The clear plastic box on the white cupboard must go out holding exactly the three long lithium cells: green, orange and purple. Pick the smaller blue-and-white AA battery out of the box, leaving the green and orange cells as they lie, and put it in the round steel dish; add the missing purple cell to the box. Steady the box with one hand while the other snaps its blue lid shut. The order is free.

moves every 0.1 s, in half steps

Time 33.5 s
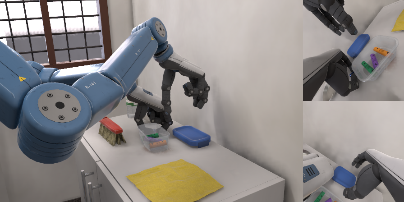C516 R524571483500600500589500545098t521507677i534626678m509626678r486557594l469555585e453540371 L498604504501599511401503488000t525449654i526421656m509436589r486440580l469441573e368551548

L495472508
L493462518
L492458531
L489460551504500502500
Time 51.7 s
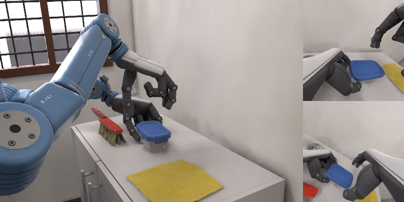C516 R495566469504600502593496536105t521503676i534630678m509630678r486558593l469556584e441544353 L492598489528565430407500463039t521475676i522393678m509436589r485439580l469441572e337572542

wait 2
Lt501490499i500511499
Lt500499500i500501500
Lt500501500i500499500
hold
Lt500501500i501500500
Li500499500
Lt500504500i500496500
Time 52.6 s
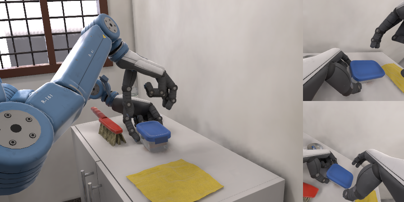C516 R495566469504600501593496536105t521503676i534630678m509630678r486558593l469556584e441544353 L492598489528565430407500463043t521477677i522391678m509436589r485439580l469441572e337572542

Lt500507500i500491500m500502507r501503504l501503504
Lt500509500i500490500m500503510r501505506l500502504
Lt500510500i500490500m500502512r500502508l501502508
Lt500510500i500491500m500500509r500501505l501501505
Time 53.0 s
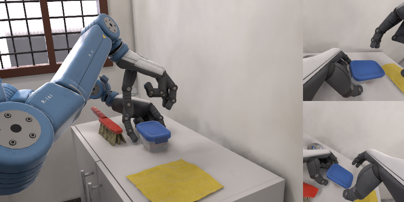C516 R495566469504600501593496536105t521503676i534630678m509630678r486558593l469556584e441544353 L492598489528565430407500463058t521488677i521378679m509439601r486443587l469443579e337572542

Lr500501504
Lm500500503r500500503l500500502
Lm500500502r500500503l500500502
L494492506r500500503l500500502
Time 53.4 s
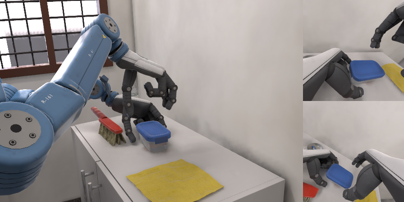C516 R495566469504600501593496536105t521503676i534630678m509630678r486558593l469556584e441544353 L492597489528565430407500463066t521493677i522374679m509438605r486443591l469444582e337572542

L489482519r500500503l501500502
L486470529l501500502
L482458533
L480446533l500501501
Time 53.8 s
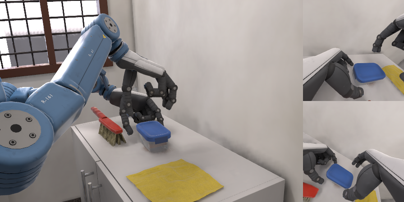C516 R495566469504600502593496536105t521503676i534630678m509630678r486558593l469556584e441544353 L489591495528566430407500463066t521493677i522374679m509438605r486443594l470444584e335571546

L478428529e500474562
L479416521e507468570
L479410517e509472554
L479420511
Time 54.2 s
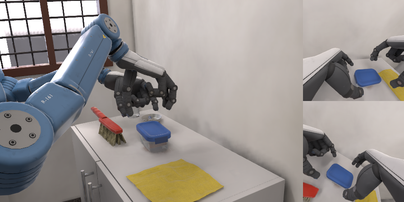C516 R495566469503600501593496536105t521503676i534630678m509630678r486558593l469556584e441544353 L485574499529566430407500462066t521493677i522374679m509438605r486443594l470445585e334567557

L484434507
L490460505
L496480502
hold
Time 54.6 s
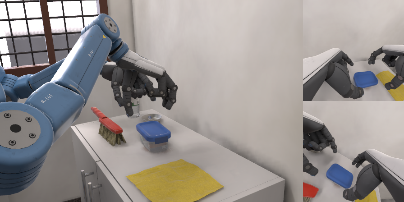C516 R495566469504600501593496536105t521503676i534630678m509630678r486558593l469556584e441544353 L484568500528566430407500463066t521493677i522374679m509438605r486443594l470445585e335565559

hold
hold
hold
L496498500
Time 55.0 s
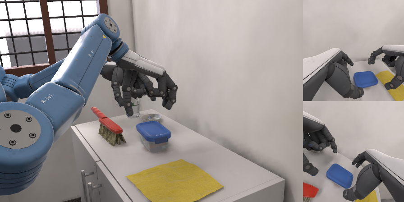C516 R495566469504600501593496536105t521503676i534630678m509630678r486558593l469556584e441544353 L484567500528566430407500463066t521493677i522374679m509438605r486443594l470445585e335565560

hold
hold
hold
hold
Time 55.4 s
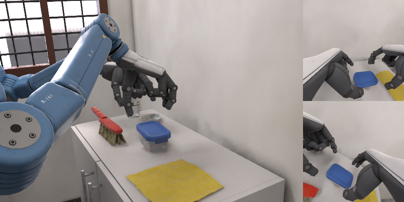C516 R495566469504600501593496536105t521503676i534630678m509630678r486558593l469556584e441544353 L483568500528565430407500463066t521493677i522374679m509438605r486443594l470445585e335565560

done
